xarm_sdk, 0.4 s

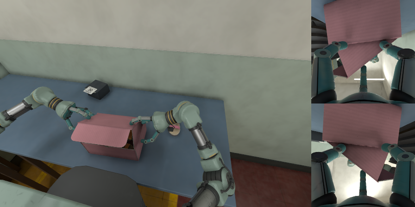R 449 -57 150, -17 85 -50, -94 2 35, 96, tips 0 -55 146, 49 28 147, -49 28 146. L 438 216 150, -8 -87 -49, 93 11 -35, 87, tips 0 53 147, 43 -25 147, -45 -24 147. Base. Camera 81 -241 721, 68 19 -71, 23 -97 -4
right.set_servo_cartesian([449.4, -56.8, 149.9, 145.1, 52.8, -120.0])
right.set_gripper_position(575)
right.move_thumb(0.0, -54.7, 146.4)
right.move_index(49.3, 28.4, 146.7)
right.move_middle(-49.2, 27.8, 146.4)
left.set_servo_cartesian([438.2, 216.4, 149.7, -144.7, 53.0, 126.0])
left.set_gripper_position(520)
left.move_thumb(0.0, 52.7, 146.8)
left.move_index(43.5, -25.4, 146.8)
left.move_middle(-45.2, -24.3, 146.7)
base.move(0.0, 0.0, 0.0)

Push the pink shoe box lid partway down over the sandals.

right.set_servo_cartesian([447.2, -58.5, 143.3, 149.3, 52.0, -113.7])
right.set_gripper_position(580)
right.move_thumb(0.0, -56.1, 146.3)
right.move_index(48.3, 28.1, 146.8)
right.move_middle(-48.8, 29.7, 146.5)
left.set_servo_cartesian([436.3, 217.6, 143.8, -149.3, 52.1, 119.1])
left.set_gripper_position(594)
left.move_thumb(0.0, 55.4, 146.9)
left.move_index(48.7, -28.3, 146.8)
left.move_middle(-53.2, -31.3, 146.7)
base.move(0.0, 0.1, 0.0)
